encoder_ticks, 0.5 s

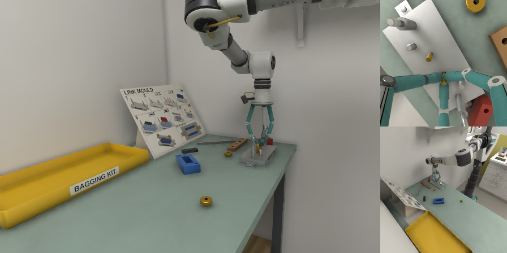R joints 90 56 112 107 -83 -70 -30, -120 -596 50, 0 1 -100, -72 -70 -1, 4, tips 0 -7 199, 7 4 199, -8 5 198. Torso joints 443. Base. Camera 626 -147 309, -64 -73 -22, -75 66 -4
3069,2691,3317,3270,1103,1249,1712,4,0,-7,199,7,4,199,-8,5,198,443,0,0,2048

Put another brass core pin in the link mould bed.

3070,2690,3313,3270,1102,1245,1713,11,0,-12,199,10,5,199,-11,8,199,443,0,0,2048
